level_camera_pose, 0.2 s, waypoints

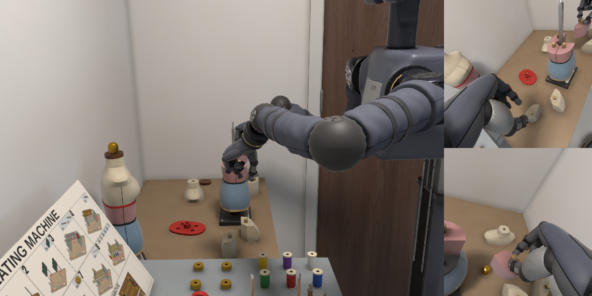R 55 477 1538, -25 96 -10, -86 -17 49, 1, tips 17 35 124, 17 57 126, 6 45 63, -10 43 56, -22 42 51. L 50 418 1110, 15 97 21, 81 0 -59, 10, tips 14 -29 124, 15 -66 126, 6 -44 74, -10 -40 66, -21 -39 60. Base. Camera 680, -1 29 96, 100 3 0
R514619634475596490414483549001t500500500i500500500m500500500r500500500l500500500 L513604528515597521581500441010t500500500i500500500m500500500r500500500l500500500 B500500500

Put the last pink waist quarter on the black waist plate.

R514617631477596486407483534000t500508497i501492498l501499500 L513605528515597521581500441010l499500499
